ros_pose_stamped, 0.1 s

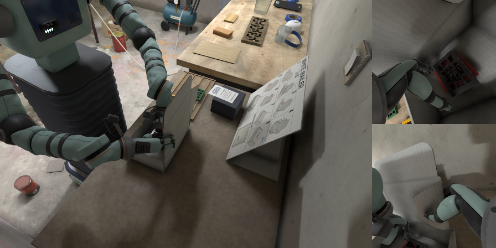R 585 -116 150, 1 87 -48, 98 9 17, 20, tips 12 23 104, 17 56 105, 4 57 104. L 515 -6 34, -45 1 -89, -86 -27 43, 81, tips 13 10 103, 18 -88 105, 3 -90 105. Base. Camera 810 -451 665, -28 60 -75, 87 49 6
right_pose: {position: {x: 0.5847, y: -0.1158, z: 0.1502}, orientation: {x: -0.549, y: -0.664, z: -0.395, w: 0.319}}
right_gripper: {position: 0.0203}
right_thumb: {thumb_x: 0.0125, thumb_y: 0.0234, thumb_z: 0.1039}
right_index: {index_x: 0.0172, index_y: 0.0560, index_z: 0.1048}
right_middle: {middle_x: 0.0036, middle_y: 0.0566, middle_z: 0.1045}
left_pose: {position: {x: 0.5152, y: -0.0063, z: 0.0344}, orientation: {x: 0.776, y: -0.587, z: -0.187, w: 0.133}}
left_gripper: {position: 0.0806}
left_thumb: {thumb_x: 0.0132, thumb_y: 0.0105, thumb_z: 0.1029}
left_index: {index_x: 0.0175, index_y: -0.0879, index_z: 0.1046}
left_middle: {middle_x: 0.0034, middle_y: -0.0901, middle_z: 0.1046}
base: {forward: 0.0000, left: 0.0000, turn_left: 0.000}

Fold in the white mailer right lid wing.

right_pose: {position: {x: 0.5879, y: -0.1156, z: 0.1487}, orientation: {x: -0.549, y: -0.664, z: -0.394, w: 0.319}}
right_gripper: {position: 0.0019}
right_thumb: {thumb_x: 0.0126, thumb_y: 0.0302, thumb_z: 0.1029}
right_index: {index_x: 0.0172, index_y: 0.0499, index_z: 0.1038}
right_middle: {middle_x: 0.0036, middle_y: 0.0538, middle_z: 0.1045}
left_pose: {position: {x: 0.5124, y: -0.0044, z: 0.0238}, orientation: {x: 0.772, y: -0.585, z: -0.199, w: 0.151}}
left_thumb: {thumb_x: 0.0126, thumb_y: 0.0110, thumb_z: 0.1026}
left_index: {index_x: 0.0176, index_y: -0.0897, index_z: 0.1039}
left_middle: {middle_x: 0.0054, middle_y: -0.1076, middle_z: 0.1011}
base: {forward: -0.0001, left: 0.0000, turn_left: 0.000}
